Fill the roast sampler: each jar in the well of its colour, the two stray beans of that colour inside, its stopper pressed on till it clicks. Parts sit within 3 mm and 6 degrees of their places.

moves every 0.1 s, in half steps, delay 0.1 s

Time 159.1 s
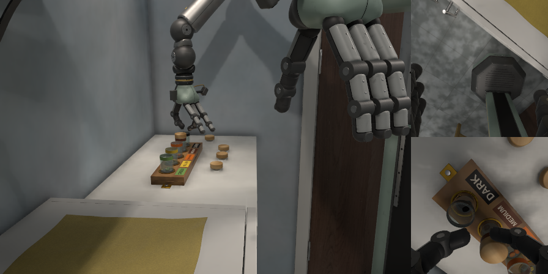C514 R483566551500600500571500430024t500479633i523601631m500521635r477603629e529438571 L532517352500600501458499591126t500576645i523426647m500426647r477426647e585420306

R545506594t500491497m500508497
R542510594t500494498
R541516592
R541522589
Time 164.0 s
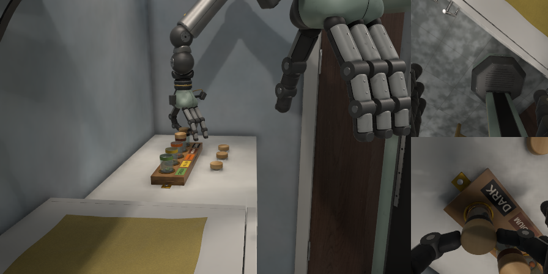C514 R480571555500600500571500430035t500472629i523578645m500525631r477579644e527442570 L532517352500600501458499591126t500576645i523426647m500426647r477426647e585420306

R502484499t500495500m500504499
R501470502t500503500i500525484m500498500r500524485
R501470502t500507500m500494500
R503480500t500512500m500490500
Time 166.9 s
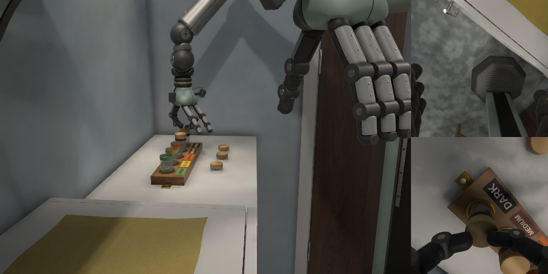C514 R479569556499600501571501430014t500484628i523602629m500515629r477603629e527441570 L533517351500600501458499591126t500576645i523426647m500426647r477426647e584421306

R541472501t500498504m500503505
R572476503t500494500m500508501
R596490504t500491497m500509496
R605510501t500489496m500510495e530470511
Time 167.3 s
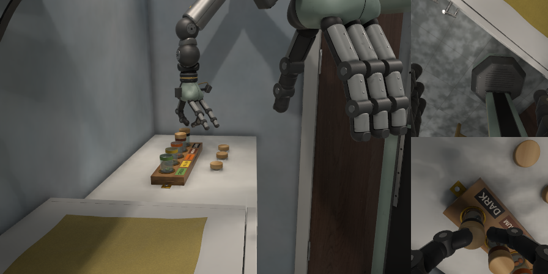C514 R487565556500600500572500430017t500482633i523602629m500517636r477603629e532434572 L532517352500600501458500591126t500576645i523426647m500426647r477426647e585420306

R600528503t500488498m500511497e519488507
R582550503t500490500m500509499
R562564504m500506499
R537560500t500496500
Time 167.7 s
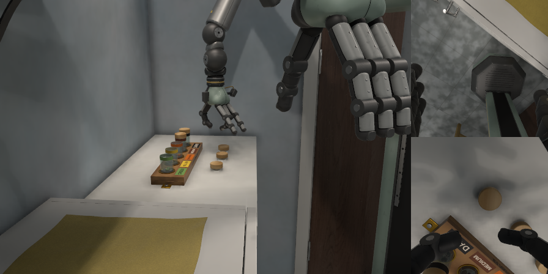C514 R508571557500600500571501430041t500470630i523602629m500529631r477603629e536430574 L532517352500600501458499591126t500576645i523426647m500426647r477426647e584420306

R517544501t500498499
R507524499
hold
hold
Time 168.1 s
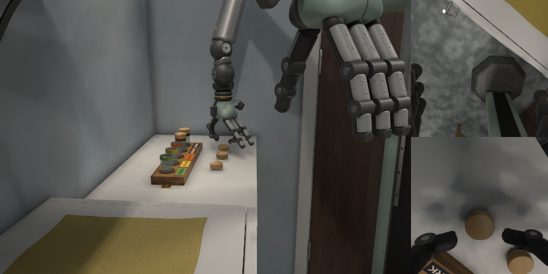C514 R513581557500600500571500430047t500467629i523602629m500532630r477603629e533437573 L532517352500600501458499591126t500576645i523426647m500426647r477426647e584420306

hold
R502516499t500501500m500498500
R502532499t500500501
R502530499t500503500i500497503m500495499r500497503
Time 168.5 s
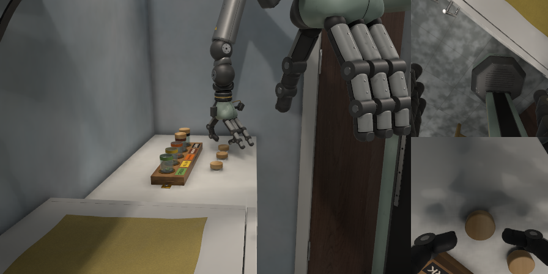C514 R513583557500600500571500430047t500467629i523602629m500531630r477603629e532438572 L532517352500600501458499591126t500576645i523426647m500426647r477426647e584420306

R503518500t500502500i500501500m500498500r500500501
R504508499t500505499m500495500
Rt500507500i500501499m500496501r500501499
R503498500t500506500m500495501
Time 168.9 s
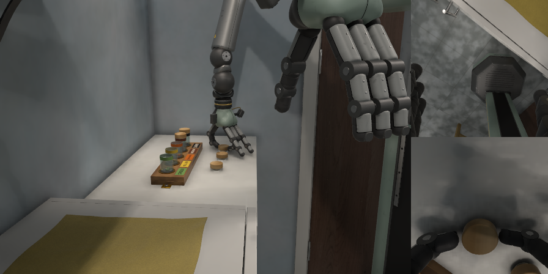C514 R513588557500600500571500430041t500469629i523602629m500528630r477602630e530442571 L532517352500600501458499591126t500576645i523426647m500426647r477426647e584420306

Rm500495500
Rt500499499i500501499m500498499
Rt500501498i500499500m500495497r500499500
R502496499t500504498i500496503m500492496r500496503
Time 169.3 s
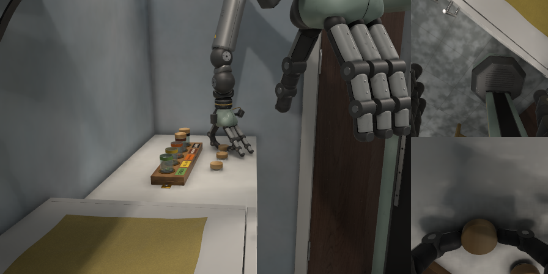C514 R513588557500600500571500430034t500473629i523601631m500524631r477601630e530442571 L532517352500600501458499591126t500576645i523426647m500426647r477426647e584420306

R502480499t500505498i500494505m500491496r500493505
R499462496t500506498i500495504m500491497r500494504
R488440486i500496503r500497502
R475426474t500506498r500499500
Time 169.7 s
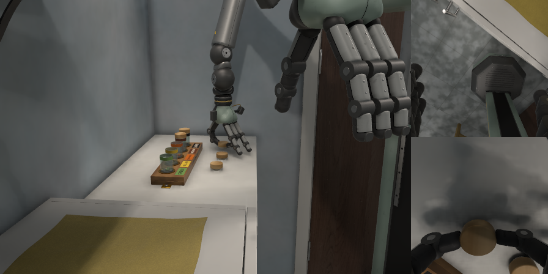C514 R513584557500600500571500430032t500473628i523593637m500523630r477590639e531439572 L532517352500600501458499591126t500576645i523426647m500426647r477426647e584420306

R459430459i500497502r500501499
R444442445
R435458437
R431470433i500499501
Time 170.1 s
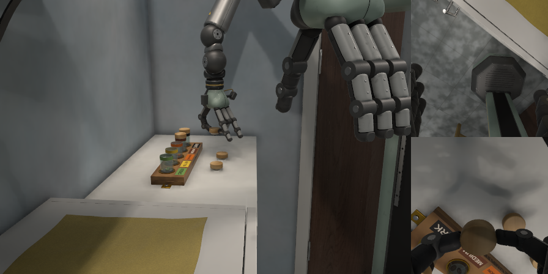C514 R504569548500600500571500430032t500473628i523589640m500523630r477585643e534432573 L532517352500600501458499591126t500576645i523426647m500426647r477426647e584420306

R428480433
R427486431
R429492431
R436496436
